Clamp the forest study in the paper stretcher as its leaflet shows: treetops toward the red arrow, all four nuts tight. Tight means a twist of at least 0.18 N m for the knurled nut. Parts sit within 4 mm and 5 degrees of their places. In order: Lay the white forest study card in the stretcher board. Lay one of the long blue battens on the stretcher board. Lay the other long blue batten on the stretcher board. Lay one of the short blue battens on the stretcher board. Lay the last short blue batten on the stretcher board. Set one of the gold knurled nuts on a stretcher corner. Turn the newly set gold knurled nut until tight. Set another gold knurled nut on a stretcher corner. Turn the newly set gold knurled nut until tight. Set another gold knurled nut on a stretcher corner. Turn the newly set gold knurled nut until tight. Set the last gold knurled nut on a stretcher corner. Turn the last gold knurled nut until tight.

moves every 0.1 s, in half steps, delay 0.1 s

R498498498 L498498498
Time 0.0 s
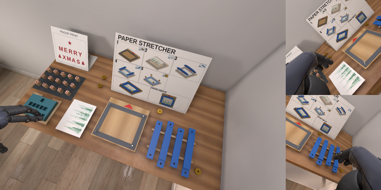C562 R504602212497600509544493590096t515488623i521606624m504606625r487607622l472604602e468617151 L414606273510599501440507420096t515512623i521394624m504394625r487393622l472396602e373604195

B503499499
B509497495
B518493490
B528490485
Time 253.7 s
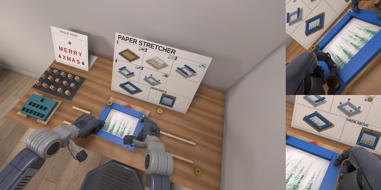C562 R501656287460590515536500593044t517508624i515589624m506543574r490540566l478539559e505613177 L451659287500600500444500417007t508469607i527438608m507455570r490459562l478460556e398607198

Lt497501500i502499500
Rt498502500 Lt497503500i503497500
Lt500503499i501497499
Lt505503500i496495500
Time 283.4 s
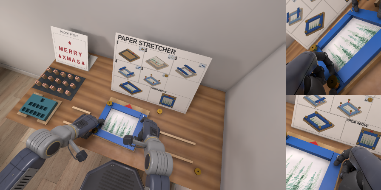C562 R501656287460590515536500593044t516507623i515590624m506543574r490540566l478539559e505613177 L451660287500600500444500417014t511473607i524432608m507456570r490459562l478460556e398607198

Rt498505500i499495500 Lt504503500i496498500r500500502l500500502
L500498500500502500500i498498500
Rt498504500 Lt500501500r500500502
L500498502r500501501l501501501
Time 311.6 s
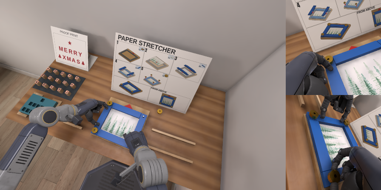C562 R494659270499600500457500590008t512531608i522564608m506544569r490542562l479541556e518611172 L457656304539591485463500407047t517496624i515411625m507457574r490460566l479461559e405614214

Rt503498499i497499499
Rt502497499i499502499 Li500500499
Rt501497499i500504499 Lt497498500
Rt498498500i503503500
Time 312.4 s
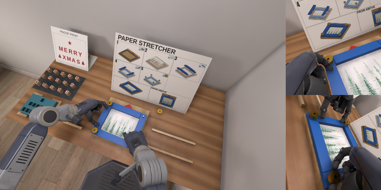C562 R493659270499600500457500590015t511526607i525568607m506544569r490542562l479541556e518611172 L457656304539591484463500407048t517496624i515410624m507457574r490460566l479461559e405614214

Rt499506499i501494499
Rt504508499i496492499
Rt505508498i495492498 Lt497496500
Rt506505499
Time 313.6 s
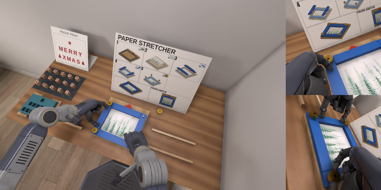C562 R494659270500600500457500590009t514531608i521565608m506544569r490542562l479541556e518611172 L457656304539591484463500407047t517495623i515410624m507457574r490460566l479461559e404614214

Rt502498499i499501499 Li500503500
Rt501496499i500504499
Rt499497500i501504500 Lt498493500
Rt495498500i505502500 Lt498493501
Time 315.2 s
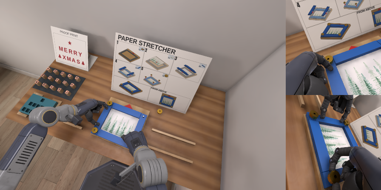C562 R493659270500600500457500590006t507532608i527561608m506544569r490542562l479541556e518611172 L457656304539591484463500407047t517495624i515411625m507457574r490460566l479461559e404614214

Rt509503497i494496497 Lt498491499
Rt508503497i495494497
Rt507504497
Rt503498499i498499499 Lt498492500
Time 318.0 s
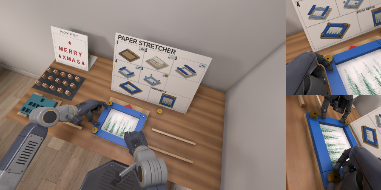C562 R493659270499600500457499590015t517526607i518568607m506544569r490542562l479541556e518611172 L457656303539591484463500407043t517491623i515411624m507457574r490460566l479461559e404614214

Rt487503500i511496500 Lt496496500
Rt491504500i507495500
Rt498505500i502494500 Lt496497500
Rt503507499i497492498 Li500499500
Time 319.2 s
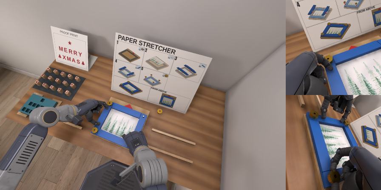C562 R494659270500600500457500590007t509532608i525563608m506544569r490542562l479541556e518611172 L457656304539591484463500407044t517492623i515410624m507457574r490460566l479461559e404614214

Rt507504497i495494497
Rt506504497
Rt502498499i498500499
Rt501497499i500504500 Li499500501
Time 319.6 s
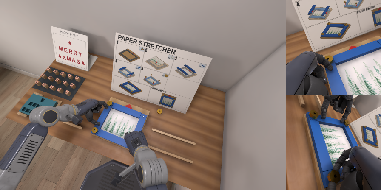C562 R494659270499600500457500590010t517529608i518564608m506544569r490542562l479541556e518611172 L457656304539591484463499407044t517492623i515410624m507457574r490460566l479461559e405614214

Rt500497499
Rt496498500i504502500
Rt491500500i509499500
Rt487502500i512496500
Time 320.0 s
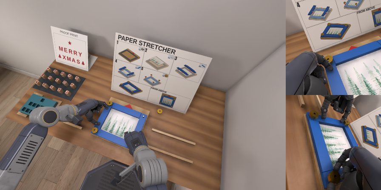C562 R493659270499600500457499590015t516526607i519568608m506544569r490542562l479541556e518611172 L457656304540591485463500407044t517493624i515411624m507457574r490460566l479461559e404614214

Rt489503500i510496500
Rt495505500i504495500
Rt501507499i498493498 Lt495499500
Rt505509499i495491498
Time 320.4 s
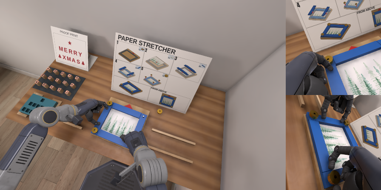C562 R493659270499600500457500590010t503529607i531564608m506544569r490542562l479541556e518611172 L457656304540591485463500407044t517493624i515411624m507457574r490460566l479461559e404614214

Rt506506499
Rt506505499 Li500499499
Rt506504498i496496497
Rt507504498i495497497
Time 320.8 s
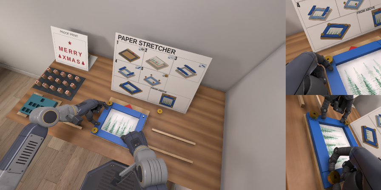C562 R493659270499600500457499590005t506532607i529560608m506544569r490542562l479541556e518611172 L457656304540591485463500407044t517493623i515411624m507457574r490460566l479461559e404614214

Rt508504498i494497497 Lt495500500
Rt509503497i494496497
Rt509503497i495495497
Rt508503497i495494497
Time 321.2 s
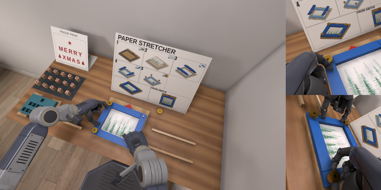C562 R494659270500600500457500590008t510532608i524564608m506544569r490542562l479541556e518611172 L457656304539591484463500407044t517493623i515410623m507457574r490460566l479461559e405614214

Rt507504497 Li500500501
Rt503498499i497499499
Rt501497499i499502499
Rt501496499i500504499
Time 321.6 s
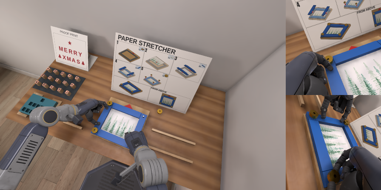C562 R494659270499600500457499590011t517529607i518565608m506544569r490542562l479541556e518611172 L457656304539591484463500407044t517493623i515411624m507457574r490460566l479461559e405614214

Rt498498500i502503500
Rt493500500i507501500
Rt488502500i511497500
Rt487503500i511495500
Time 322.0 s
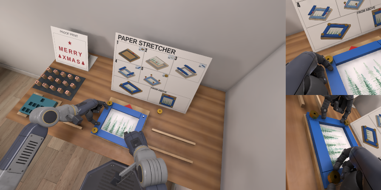C562 R493659270499600500457500590016t515526607i520568608m506544569r490542562l479541556e518611172 L457656304540591485463500407044t517493623i515411624m507457574r490460566l479461559e404614214

Rt492504500i506495500
Rt499506499i500494499
Rt505508499i497492498
Rt506508499i496492498
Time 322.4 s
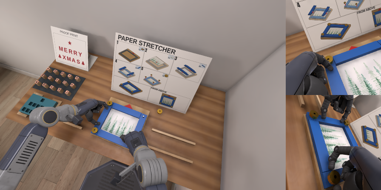C562 R493659270499600500457500590008t503530607i530562607m506544569r490542562l479541556e518611172 L457656304540591485463500407044t517493623i515411624m507457574r490460566l479461559e404614214

Rt506505500i497495499
Rt506504499i496496499
Rt506503498i495497498 Li499499499
Rt507503497i494497497
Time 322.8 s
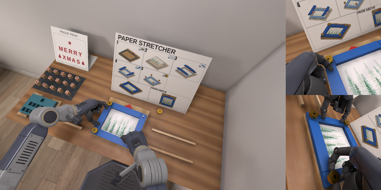C562 R494659270499600500457499590005t506533608i529560608m506544569r490542562l479541556e518611172 L457656304540591485463500407044t517493623i515411624m507457574r490460566l479461559e404614214

Rt508503497i494497497
Rt509503497i495496497 Lt495500501
Rt508503497i495494497 Lt497500500
Rt507503497
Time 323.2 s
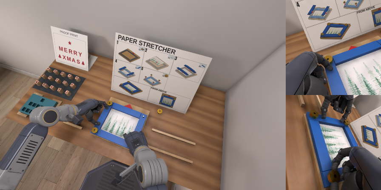C562 R494659270499600500457500590008t512532607i522564608m506544569r490542562l479541556e518611172 L457656304539591484463500407044t517493623i515410623m507457574r490460566l479461559e405614214

Lt496501500i500500501
Rt502498500i499501500 Lt495500501
Rt501496500i500504500 Li500500501
Rt500496500i501504500
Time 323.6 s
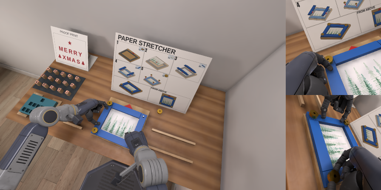C562 R494659270499600500457500590011t517529607i518565608m506544569r490542562l479541556e518611172 L457656304539591484463500407045t517493624i515411624m507457574r490460566l479461559e405614214

Rt495498499i505502500 Lt495501500
Rt490501500i509498500
Rt487503500i512495500 Lt494502500
Rt490504500i508495500 Li500499500
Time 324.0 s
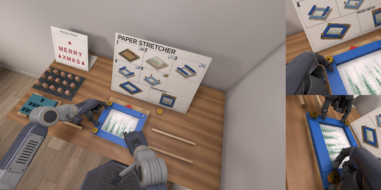C562 R493659270499600500457500590015t512526607i523568608m506544569r490542562l479541556e518611172 L457656304540591484463500407044t517493624i515411624m507457574r490460566l479461559e405614214

Rt496505499i502495499
Rt503507499i498493498 Lt494503499
Rt506508499i496492498
Rt506506499i496494498 Li500499499
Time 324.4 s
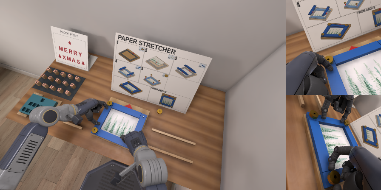C562 R493659270499600500457500590006t504531607i530561607m506544569r490542562l479541556e518611172 L457656304540590484463500407044t517493624i515411624m507457574r490460566l479461559e405614214

Lt494503499
Rt506504498i495496498
Rt507504498
Rt508503498i495496498
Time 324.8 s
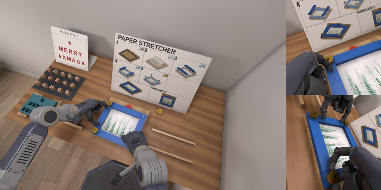C562 R494659270499600500457500590005t506532607i528560608m506544569r490542562l479541556e518611172 L457656304540591484463500407045t517494623i515411623m507457574r490460566l479461559e405614214

Rt509503497i495496497 Lt495504500
Rt509503497i494496497
Rt508504497i494494497 Li501499501
Ri496493497 Lt496505501
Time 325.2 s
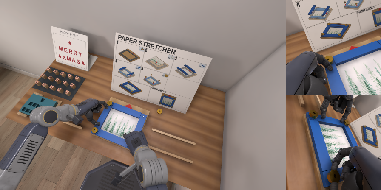C562 R494659270500600500457500590009t512531608i522564608m506544569r490542562l479541556e518611172 L457656304539591484463500407045t517494623i515411623m507457574r490460566l479461559e405614214

Rt503498499i498499499
Rt502497499i500503499 Li500499500
Rt501496499i500504499 Lt494506500
Rt498498500i503503500 Li499501500
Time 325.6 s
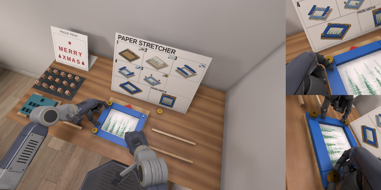C562 R494659270499600500457500590012t516528607i517566608m506544569r490542562l479541556e518611172 L457656304539591484463500407046t518495624i516410624m507457574r490460566l479461559e405614214

Rt492500500i508500500 Lt495506499
Rt488502500i512496500
Rt488503500i510495500 Lt495507499i499501500
Rt494505500i505495500
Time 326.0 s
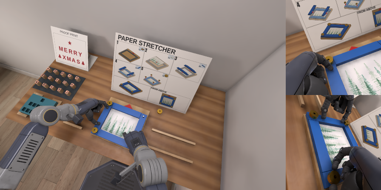C562 R493659270499600500457500590014t510526607i525567607m506544569r490542562l479541556e518611172 L457656304539591484463500407047t517495624i515410624m507457574r490460566l479461559e405614215

Rt500507499i499494499
Rt505508498i496492498
Rt507506499i496493498
hold
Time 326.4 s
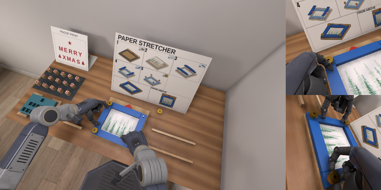C562 R494659271499600500457500590005t505533607i529560607m506544569r490542562l479541556e518611172 L457656304540591484463500407047t517495624i515410624m507457574r490460566l479461559e405614215

Ri496496498
Rt506504498i495496498
Rt507503498i494497498
Rt508503498i494496498 Li499502499
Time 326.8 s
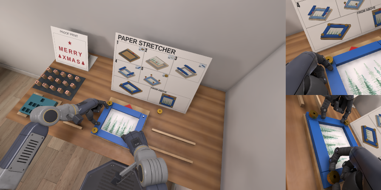C562 R494659271499600500457500590005t507532607i527561608m506544569r490542562l479541556e518611172 L457656304540591484463500407047t517495624i515410624m507457574r490460566l479461559e405614215

Rt509503497i495496497 Lt495506499
Rt508503497i495495497
Rt507504497 Lt494506499
Rt503498499i497499499 Li500500501
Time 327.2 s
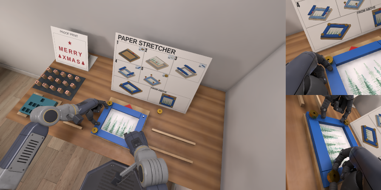C562 R494659270499600500457500590009t514530608i520564608m506544569r490542562l479541556e518611172 L457656304539591484463500407046t517495623i514412623m507457574r490460566l479461559e405614215

Rt502497499i499502500 Lt495505500
Rt501497499i500504500
Rt500498500i502503500 Lt495504500
Rt494499500i506501500 Li500499500
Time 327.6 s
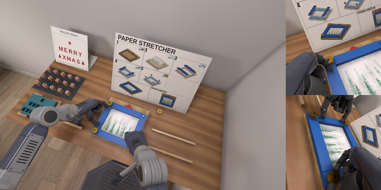C562 R494659270499600500457500590014t517527607i517566608m506544569r490542562l479541556e518611172 L457656304540591485463500407046t517495623i515412624m507457574r490460566l479461559e405614214

Rt489501500i510498500 Lt495504499
Rt487503500i511496500
Rt491504500i507495500
Rt498506499i502494499
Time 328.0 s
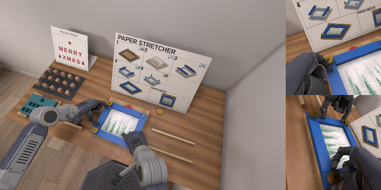C562 R493659270499600500457500590013t507527607i528566608m506544569r490542562l479541556e518611172 L457656304540591485463500407046t517495623i515411624m507457574r490460566l479461559e404614214

Rt503508499i497492498 Lt495503500
Rt506508499i496492498
Rt506505499i496495498 Lt495502500
Li500500501
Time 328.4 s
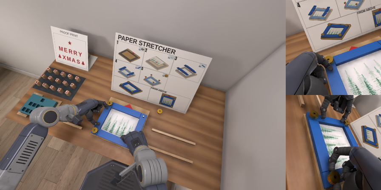C562 R493659270499600500457500590004t505533607i529560607m506544569r490542562l479541556e518611172 L457656304540591485463501407046t517495623i515411624m507457574r490460566l479461559e404614214

Rt506504498i495496498 Lt495502500
Rt507503498i495497498 Li501500501
Rt508503498i494497498
Rt509503497i495496497 Lt495502500i501500500
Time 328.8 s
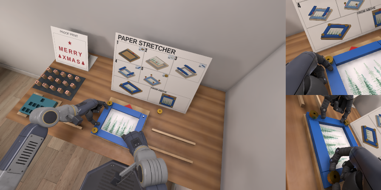C562 R494659270499600500457500590006t507532607i526562608m506544569r490542562l479541556e518611172 L457656304540591485464501407046t517494623i515411625m507457574r490460566l479461559e404614214

Rt509503497i495495497 Lt495502500
R498502502t508504497i496494497
Rt506504497 Li500500499
Rt502498499i498500499 Lt495501500
